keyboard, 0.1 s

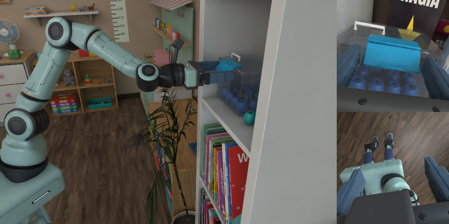R -413 192 279, 0 100 0, -54 0 -84, 94. L 153 236 726, 98 1 21, 21 0 -98, 94. Camera 359, -2 45 89, 100 3 0

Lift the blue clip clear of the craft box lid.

-
